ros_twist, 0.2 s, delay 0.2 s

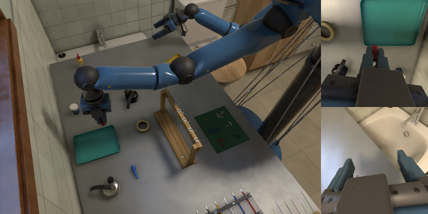R 665 163 69, 67 46 -58, 56 -83 0, 94. L 434 768 115, 0 0 -100, 67 74 0, 12. Base. Camera -20 1002 831, 36 -47 -81, -78 -62 2

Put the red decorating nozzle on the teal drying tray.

right_twist: {linear: {x: 0.000, y: 0.000, z: 0.000}, angular: {x: 0.00, y: 0.00, z: 0.00}}
right_gripper: {position: 0.094}
left_twist: {linear: {x: -0.066, y: 0.034, z: -0.119}, angular: {x: 0.00, y: 0.00, z: 0.00}}
left_gripper: {position: 0.000}
cmd_vel: {linear: {x: 0.000, y: 0.000}, angular: {z: 0.00}}
